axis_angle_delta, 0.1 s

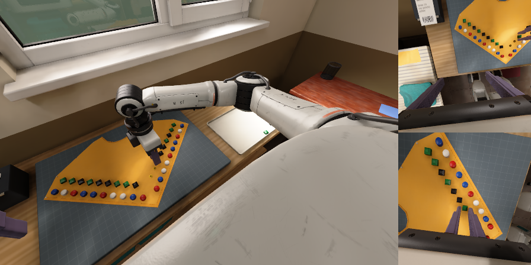R 458 -93 845, 0 0 -100, -100 0 0, 22. L 340 230 1040, 0 0 -100, 0 -100 0, 128. Base. Camera 132 -47 1323, 52 -39 -76, -60 -80 0

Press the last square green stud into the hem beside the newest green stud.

right position: -0.3 -1.2 1.5; rotation: 0.00 0.00 -1.00 3.5; gripper: 2.8
left position: 0.0 0.0 0.0
base: 0.0 0.0 0.0
